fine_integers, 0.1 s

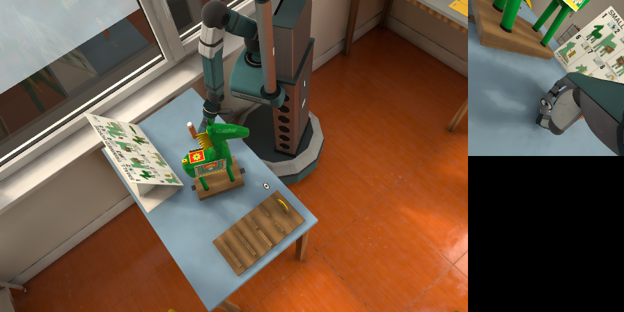R 166 407 715, 3 4 -100, 26 96 5, 3, tips 17 34 105, 19 60 106, 6 45 64. Base. Camera -455 1047 2108, 30 -38 -88, -91 -39 -14
16631,40741,71528,4178,30897,714,336,1712,3425,10523,1876,6037,10599,617,4485,6443,0,0,0

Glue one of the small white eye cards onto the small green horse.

16286,40759,71500,4693,31103,770,314,1772,3383,10516,1831,6086,10625,617,4377,6701,0,0,-2
